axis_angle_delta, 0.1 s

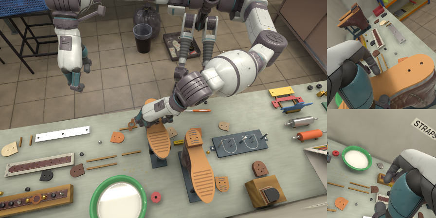R 854 -458 375, 0 0 -100, 100 5 0, 30, tips 24 24 133, 24 93 135, 9 54 92. L 909 -210 218, 2 0 -100, -32 95 -1, 33, tips 23 -22 139, 24 -95 141, 9 -55 79. Base. Camera 1247 -159 909, -51 -3 -86, -12 99 3

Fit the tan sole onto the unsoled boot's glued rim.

right position: 0.0 0.0 0.0; gripper: 2.9; thumb: 0.0 0.0 0.0; index: 0.0 0.0 0.0; middle: 0.0 0.0 0.0
left position: 0.0 0.0 -0.5; gripper: 1.8; thumb: 0.0 -1.0 -0.2; index: 0.1 1.1 -0.3; middle: 0.0 0.0 0.1
base: 0.0 0.0 0.0
